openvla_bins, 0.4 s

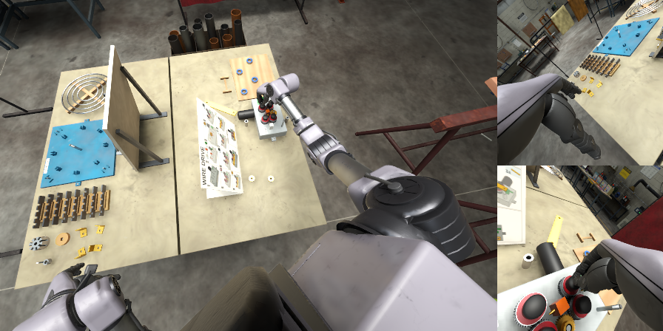R 74 -333 885, -1 30 95, -72 -66 20, 0, tips 16 45 124, 21 53 125, 5 48 124, -12 43 56, -28 40 51. L -441 314 480, 0 32 95, 99 16 -6, 96, tips 15 12 123, 26 -105 124, 5 -106 125, -16 -106 122, -40 -102 103. Base. Camera 843, 0 -32 -95

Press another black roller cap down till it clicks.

127 124 112 128 128 128 0 128 128 128 128 128 128 128 128 128 128 128 128 128 128 128 128 128 128 128 128 128 255 128 128 128 128 128 128 128 128 128 128 128 128 128 128 128 128 128 128
